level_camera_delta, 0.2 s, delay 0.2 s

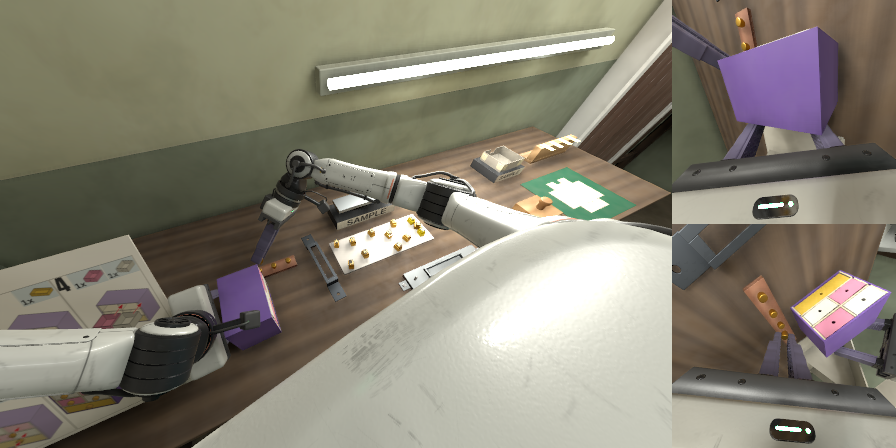R -196 492 310, -48 76 -44, -11 -55 -83, 12. L -249 505 173, -22 85 47, 36 52 -77, 70. Base. Camera 553, 0 76 65, 100 0 0

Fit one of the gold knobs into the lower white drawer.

R524498504468550482488 B500500500
